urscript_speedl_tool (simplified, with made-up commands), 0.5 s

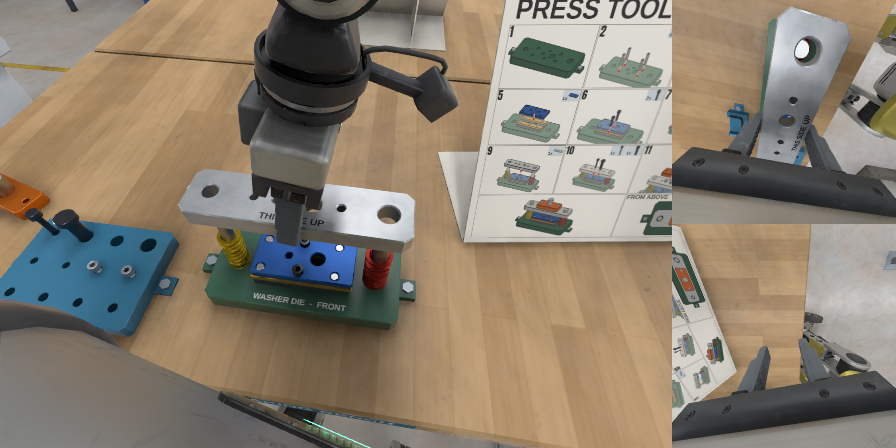R 364 188 49, 0 100 1, 8 0 -100, 41. L -37 247 199, -16 99 3, -17 0 -99, 58. Base. Head 20 54. Camera 404, 0 81 58, 100 0 0

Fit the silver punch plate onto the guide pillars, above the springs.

right: speedl(in_tool([0.000, 0.000, 0.000, 0.00, 0.00, 0.00]), a=5)
right: rq_move(161)
left: speedl(in_tool([0.006, 0.001, 0.028, 0.00, 0.00, -0.02]), a=5)
left: rq_move(145)
set_base([0.000, 0.000, 0.000])
set_head([0.00, 0.00])
